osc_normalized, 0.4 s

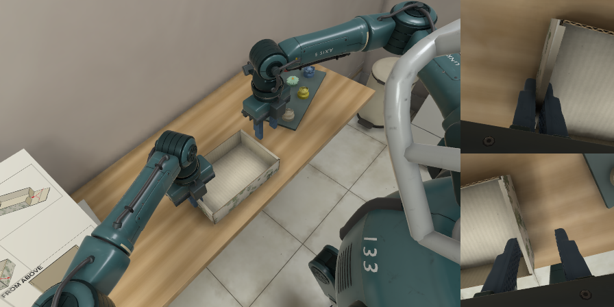R 455 -150 915, 0 0 -100, -7 -100 0, 41. L 471 93 850, 0 1 -100, -6 -100 -1, 6. Base. Camera 142 222 1477, 47 -37 -80, -70 -70 -9

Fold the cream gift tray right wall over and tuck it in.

[0.117, -0.590, -0.035, 0.000, 0.000, 0.000, 0.04, 0.053, -0.221, -0.029, 0.000, 0.000, 0.000, 1.00, 0.000, 0.000, 0.000]
